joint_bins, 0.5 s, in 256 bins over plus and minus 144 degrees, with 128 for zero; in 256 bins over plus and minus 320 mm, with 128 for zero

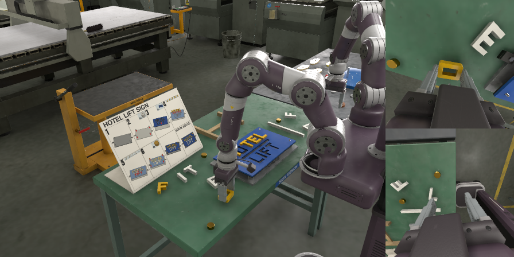R joints 46 10 31 109 0 30 37, 285 -419 143, 0 0 -100, -99 -14 0, 72. L joints 23 26 34 110 0 9 -11, 340 308 37, 0 0 -100, 20 -98 0, 55. Torso joints 727. Base. Camera -268 1089 871, 61 -62 -49, -73 -68 -4

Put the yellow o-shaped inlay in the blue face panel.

118 139 130 120 129 124 93 195 115 123 124 129 128 136 160 123 128 128 128 128
